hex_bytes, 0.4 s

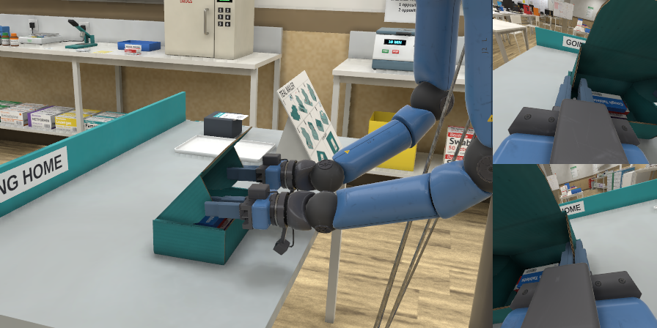R -20 426 1240, -94 9 33, 33 4 94, 7. L -55 425 1026, -95 9 29, 29 -1 96, 18. Base. Camera 546, 1 31 95, 100 -2 0

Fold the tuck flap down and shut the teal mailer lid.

800800800800800800FEC9208C056D7EC6F69EF786800800800
